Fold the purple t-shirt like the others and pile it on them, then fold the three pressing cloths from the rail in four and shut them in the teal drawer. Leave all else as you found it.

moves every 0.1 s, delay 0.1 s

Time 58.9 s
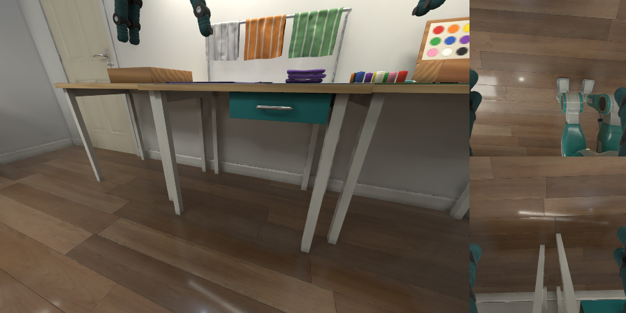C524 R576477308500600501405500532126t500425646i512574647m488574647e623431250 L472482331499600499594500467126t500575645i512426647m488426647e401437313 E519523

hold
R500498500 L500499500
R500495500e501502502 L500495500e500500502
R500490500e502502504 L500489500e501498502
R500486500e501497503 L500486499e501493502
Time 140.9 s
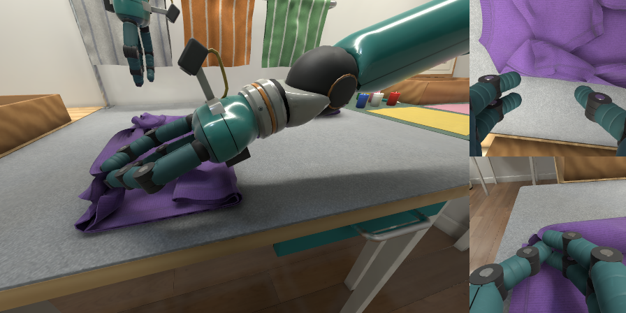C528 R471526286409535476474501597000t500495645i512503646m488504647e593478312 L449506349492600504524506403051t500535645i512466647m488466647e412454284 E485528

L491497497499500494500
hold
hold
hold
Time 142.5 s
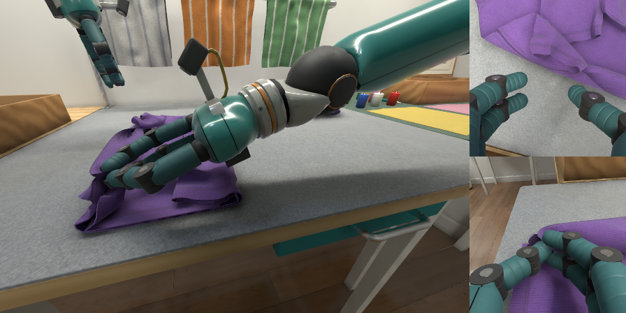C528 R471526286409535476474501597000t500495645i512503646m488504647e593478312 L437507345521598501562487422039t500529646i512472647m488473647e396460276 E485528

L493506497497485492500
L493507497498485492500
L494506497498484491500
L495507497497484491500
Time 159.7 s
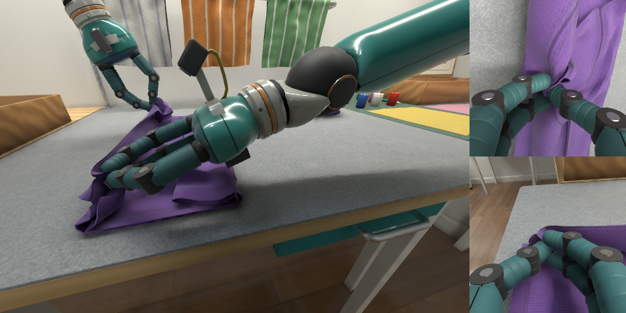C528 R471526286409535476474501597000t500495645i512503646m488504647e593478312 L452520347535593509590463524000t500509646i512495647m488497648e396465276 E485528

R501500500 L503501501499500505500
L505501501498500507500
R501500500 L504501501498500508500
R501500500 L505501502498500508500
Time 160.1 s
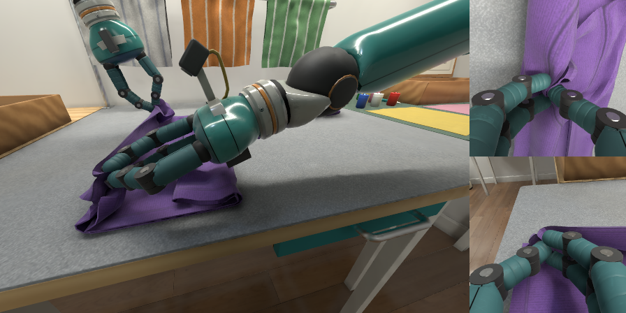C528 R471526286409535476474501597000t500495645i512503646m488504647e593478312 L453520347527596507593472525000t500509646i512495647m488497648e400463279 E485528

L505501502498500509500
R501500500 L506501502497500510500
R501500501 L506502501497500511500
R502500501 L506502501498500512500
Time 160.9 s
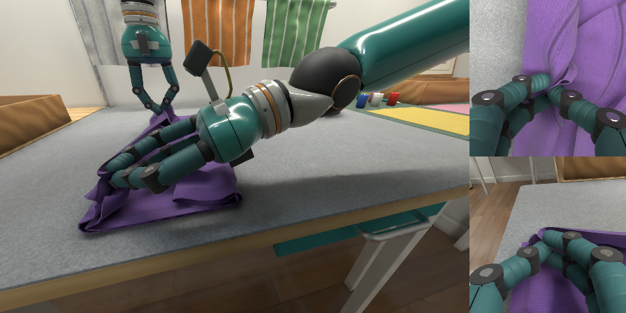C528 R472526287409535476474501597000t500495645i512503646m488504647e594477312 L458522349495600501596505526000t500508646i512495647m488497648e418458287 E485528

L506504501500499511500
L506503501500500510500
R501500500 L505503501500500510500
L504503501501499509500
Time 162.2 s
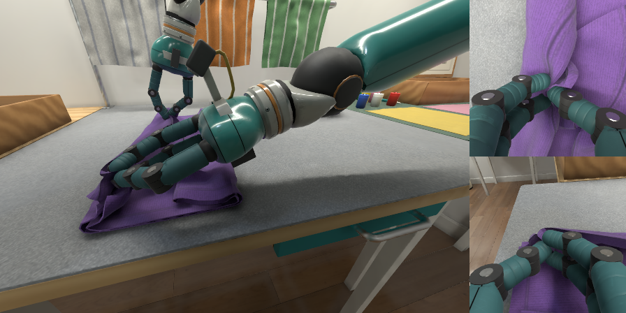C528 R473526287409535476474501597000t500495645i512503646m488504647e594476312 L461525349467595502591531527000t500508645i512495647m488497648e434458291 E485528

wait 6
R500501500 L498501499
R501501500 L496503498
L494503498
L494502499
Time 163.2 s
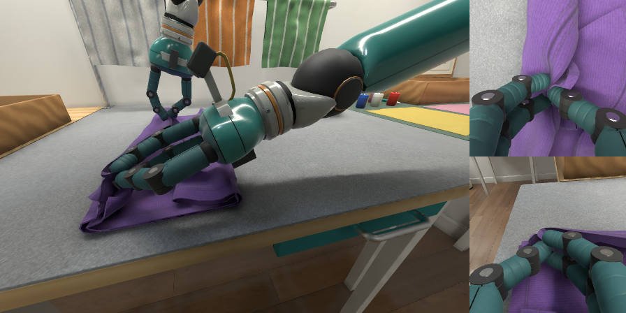C528 R473526287409535476474501597000t500495645i512503646m488504647e594476312 L459526349467594502591531527000t500508645i512495647m488497648e432458291 E485528

hold
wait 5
Rt500523486i500483491m500480489 Lt500475485i500519489m500521488
Rt500505494i500499497m500497495 Lt500490493i500505495m500505494
Rt500484500i500518501m500517499 Lt500509499i500488499m500487499
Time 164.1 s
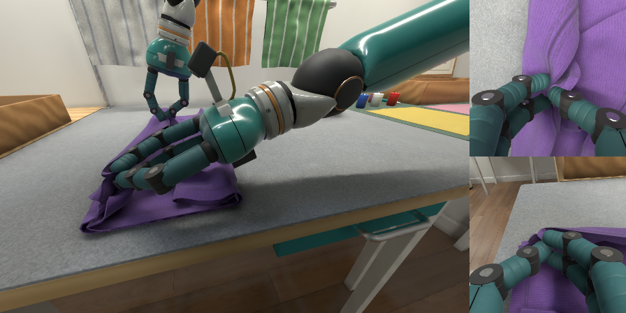C528 R473526287409535476474501597000t500495645i512504646m488505647e594476312 L459526349467594502591531527000t500508645i512494647m488496648e431458291 E485528

Rt500476501i500522501m500519499 Lt500516500i500483500m500481499
Rt500474502i500525501m500525500 Lt500518502i500482501m500480500
Rt500485501i500514501m500515501 Lt500512501i500489500m500487500
Rt500495500i500506500m500507500 Lt500504500i500496500m500496500
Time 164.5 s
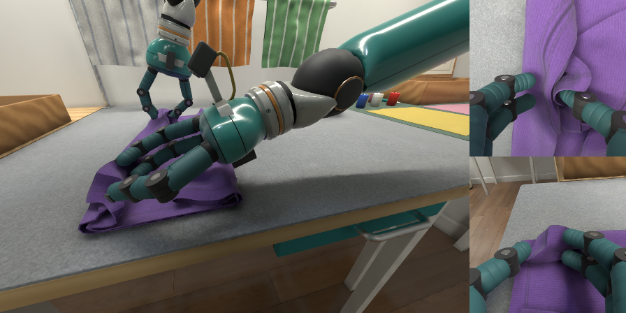C528 R473526287409535476474501597040t500470646i512527646m488527646e594476312 L459526349467594502591531527030t500524646i512477647m488477646e431458291 E485528

Rt500501500
Lt500499500i500501500
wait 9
R511495504501500499500 L502491500500500498500
R521489507501500497500 L503481501500500497500
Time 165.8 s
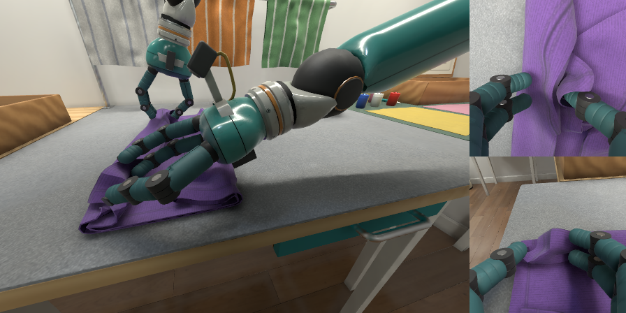C528 R473526287409535476474501597040t500471646i512528647m488528646e595473312 L459526349468595502591531527030t500524645i512477646m488477646e431458291 E485528

R525485508501500496500 L503476501500500496500
R524485508502499495500 L502478501500501495500
R521484508504498494500 L501481500500501495500
R519483507506496493500e494442492 L500482500500500496500
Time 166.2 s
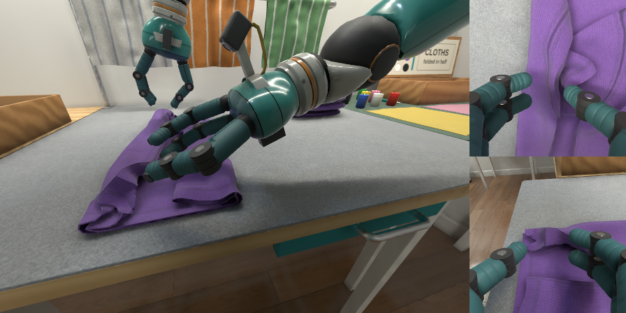C528 R484520290412541476474499596040t500471646i512528647m488528646e597451310 L460516349474597502593525527030t500524645i512477646m488477646e429453290 E485528

R519482508508494492500e492442488 L500482500499500496500
R519481508509493491500e491443484 L500482500499500496500
R518483508509493492500e492451483 L499484500500500497500
R516484507508494493500e494459482 L499485500500500497500
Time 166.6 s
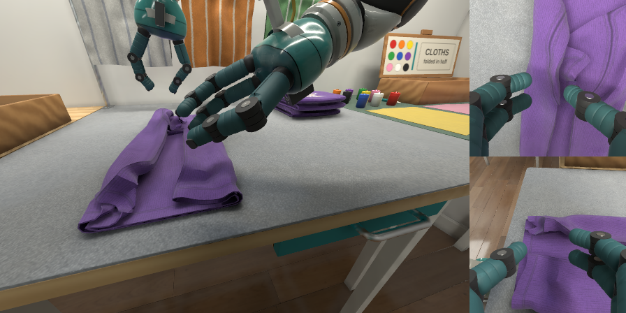C528 R493512294419554475465491593040t500471646i512528647m488528646e595428303 L460508349480598501594519527030t500524645i512477646m488477646e427449289 E485528

R514485506507494493500e502473483 L500487500500500497500
R514485506508494492500e511485483 L499487501500500497500
R514484507508494492500e514490483 L499486501500500496500
R512487507507495493500e509493487 L498488500499500496500
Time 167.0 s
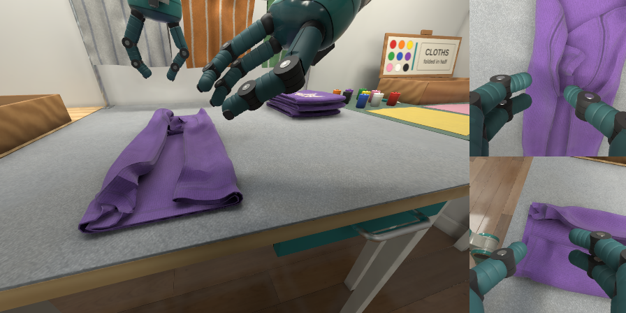C528 R500506296428565475456485588040t500471646i512528647m488528646e599420296 L460503349484599501595515527030t500524645i512477646m488477646e425447288 E485528

R507493505504496496500 L497487500499500496500
R502497503502498498500 L498488500500500497500
L499495500500501498500
hold
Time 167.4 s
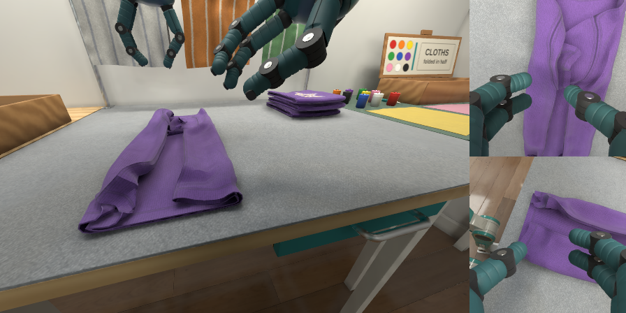C528 R503503298433570476451483585040t500471646i512528647m488528646e600418294 L459498349489599501596510526030t500524645i512477646m488477646e424446287 E485528

L500500500500500500500
hold
L498500495500500499500t500493500i500507500m500507500
L492501484500501498500t500488500i500512500m500511500
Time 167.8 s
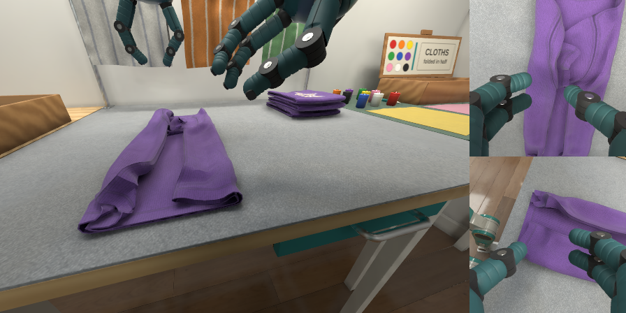C528 R502503298433570476451483585040t500471646i512528647m488528646e599418294 L459497349490600501596509526028t500523645i512478646m488478646e422446287 E485528

L487501474500501496500m500511500
L485502469501502495500t500494498i500505499m500505499
L486503466501502494500t500498500i500502500m500502500e458500480
L487504464500502494500t500495498i500504498m500504498e460499476
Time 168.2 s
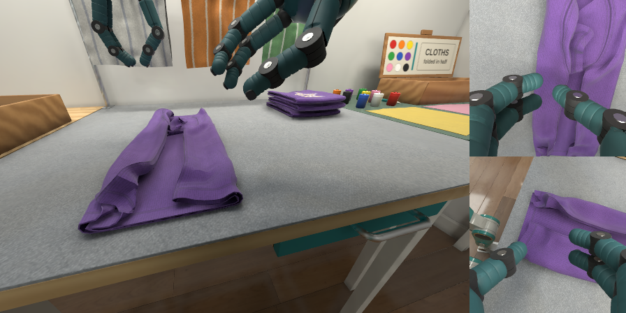C528 R502503298433570476451483585040t500471646i512528647m488528646e600418294 L453498336497600502597502523008t500513644i512487646m488487646e405446280 E485528

L487504461500502494500t500486494i500511496m500511496
L489506459500503493500t500499500i500501500m500501500
L492508457500503492500t500494497i500506498m500506498
L496509456500503492500t500505503i500497502m500497502
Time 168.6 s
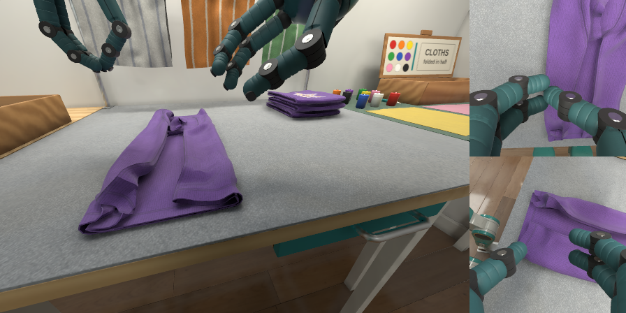C528 R502503298433570476451483585040t500471646i512528647m488528646e599418294 L449501318507600504598492520000t500507643i512492645m488492645e388447267 E485528

L501510455500503493500t500505503i500497502m500497502
L507513452501504495500
L510516451501504497500t500504502i500497501e483502478
L511519451500504497500e486503481
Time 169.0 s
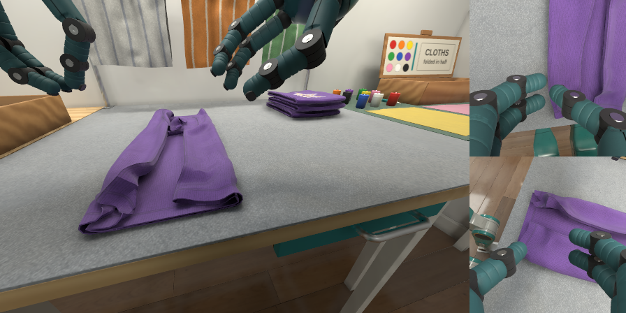C528 R502503298433570476451483585040t500471646i512528647m488528646e599418294 L451506298515599505598484514004t500511645i512490646m488490646e379449256 E485528

L510521457500503497500e489505485
L508523465501503497500
L506522476501503498500
L504523486500502499500
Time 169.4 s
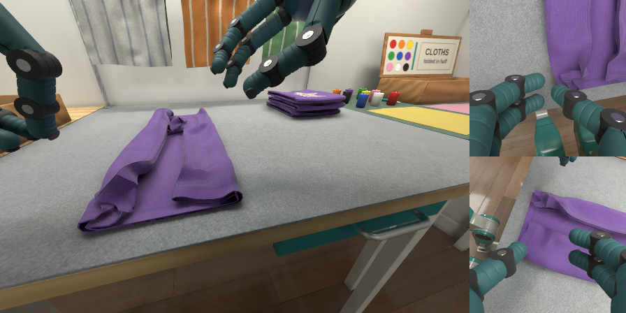C528 R502503298433570476451483585040t500471646i512528647m488528646e600418294 L455515282519598506598480510005t500512646i512489646m488490646e375452251 E485528

L504525494
L505527499
L505524500
L503512500
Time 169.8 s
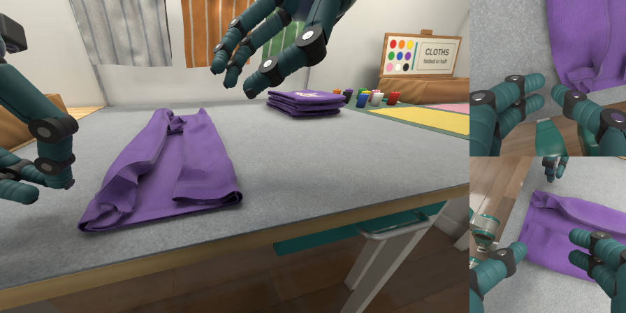C528 R502503298433570476451483586040t500471646i512528647m488528646e599418294 L457526280519598505598480509005t500512646i512489646m488490646e375459254 E485528

hold
L500500500
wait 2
R498499501501500501500
R496498503502500502500
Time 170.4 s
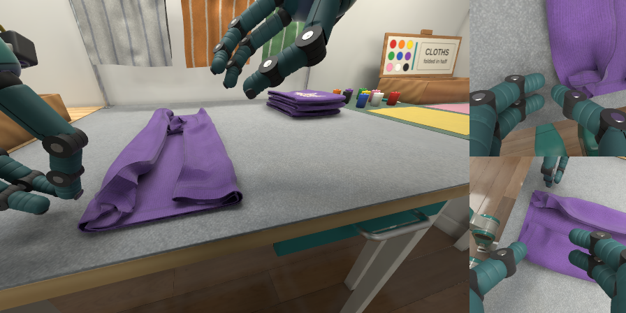C528 R502503298433570476451482585040t500471646i512528647m488528646e599418294 L457527280519598505598480509005t500512646i512489646m488490646e376459254 E485528

R494497506503500503500
R491496509505499504500e498501503
R488495511506499505500e497500504
R486493514508499506500e496502505
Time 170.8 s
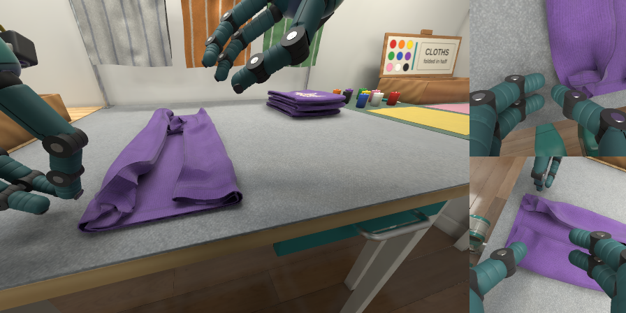C528 R498501302429567480452473583040t500471646i512528647m488528646e599419295 L457527280519598506598480509005t500512646i512489646m488490646e376459254 E485528

R484492517510499507500e496503505
R483491519511499508500e496504506
R481489522513500509500e496505506
R480487525515500509500e495505507
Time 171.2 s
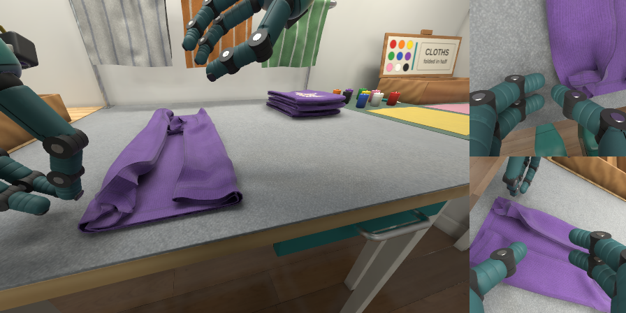C528 R490497311422561490455454577040t500471646i512528647m488528646e596420298 L457527280519598506598480509005t500512646i512489646m488490646e376459254 E485528

R480488526516501508500e494506508
R479487529517502507500e494507509
R480487530517502506500e494509509
R481486532519502506500e494509509
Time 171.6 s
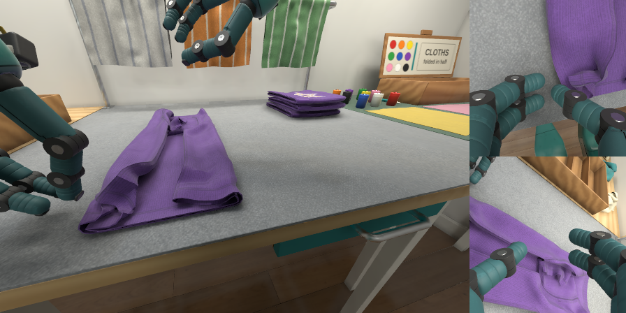C528 R481491323416553506462433563040t500471646i512528647m488528646e593423301 L457527280519598505598480509005t500512646i512489646m488490646e376459254 E485528

R483486533520503505500
R485487534519504502500
R487489535519505500500e493512510
R489491534519506498500e495516511
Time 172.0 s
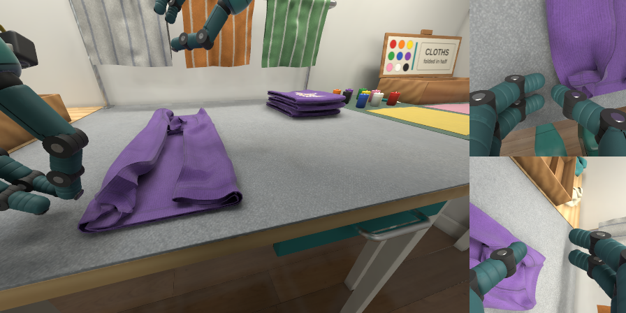C528 R474485339414545524467416543040t500471646i512528647m488528646e590427306 L457527280519598506598480509005t500512646i512489646m488490646e376459254 E485528

R494494533518506496500e495515510
R496495532517505494500e494516510
R498499531515505492500e494517510
R500503528513505490500e494519510
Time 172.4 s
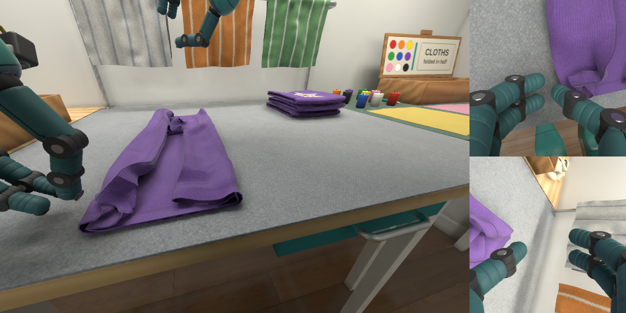C528 R472483353421545542462411524040t500471646i512528647m488528646e587433310 L457527280519598505598480509005t500512646i512489646m488490646e376459254 E485528

R502505524511504488500e494518509
R504508520509502486500e495517508
R506510517506500485500e495519508
R507513513504498484500e496519507
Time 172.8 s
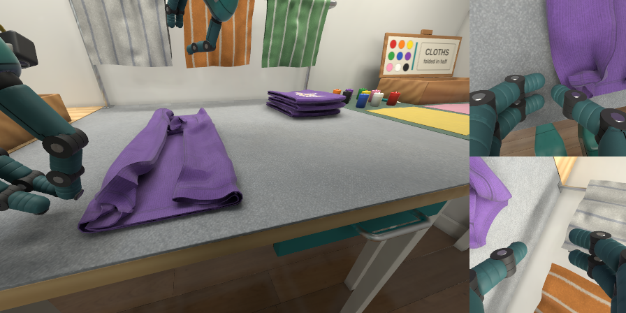C528 R474487363432553551446417514040t500471646i512528647m488528646e585441314 L457527280519598506598480509005t500512646i512489646m488490646e376459254 E485528

R507516508502496484500e496517506
R507517504500494484500e496518506
R507515500499492485500e498518504
R508517497497490486500e498518504
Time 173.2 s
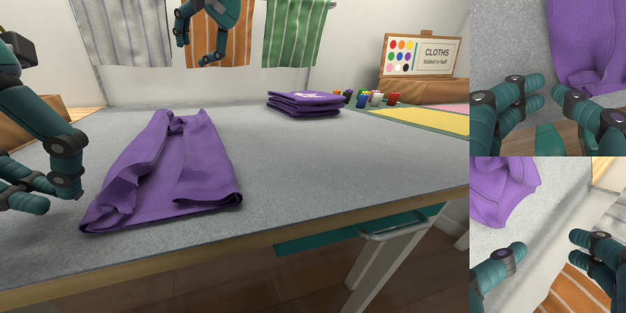C528 R478494365442568546427432508040t500471646i512528647m488528646e583449316 L457527280519598505598480509005t500512646i512489646m488490646e376459254 E485528

R508515494496489488500e499517503
R507513491496487490500e498517503
R506512491496486491500e499516502
R506511490495486492500e498515502
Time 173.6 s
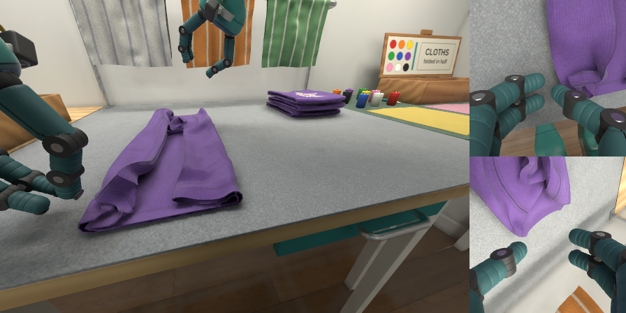C528 R481500361447579531417445497040t500471646i512528647m488528646e583456317 L457527280519598506598480509005t500512646i512489646m488490646e376459254 E485528

R506508490495486494500e500514501
R507508491496486495500e499513501
R507506492497487497500e501511500
R506504492497488498500e501510500
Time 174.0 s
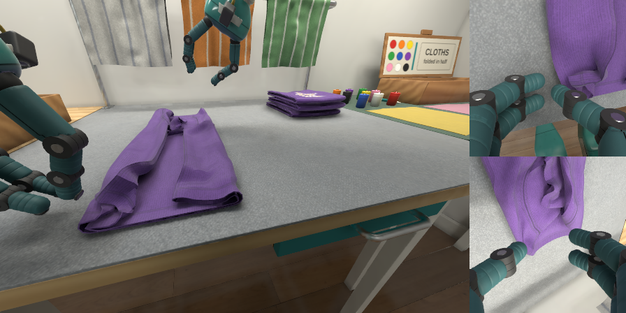C528 R484504357448584516415451483040t500471646i512528647m488528646e583462317 L457527280519598506598480509005t500512646i512489646m488490646e376459254 E485528

R505504493497489498500e500510500
R504502494498491499500e500508500
R503502495498492500500e500506500
R503502496498494500500e500505500
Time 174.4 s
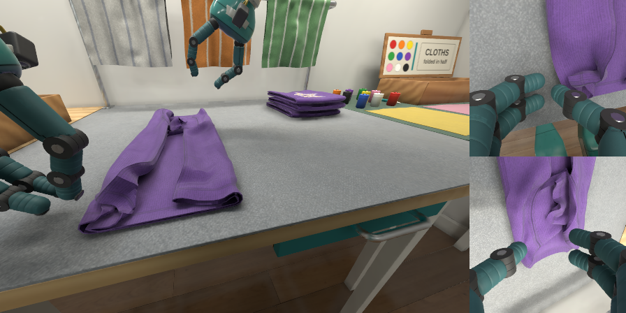C528 R486505354448585505417451473040t500471646i512528647m488528646e583466318 L457527280519598505598480509005t500512646i512489646m488490646e376459254 E485528

R502500497499496500500
R502500498500497500500
hold
hold
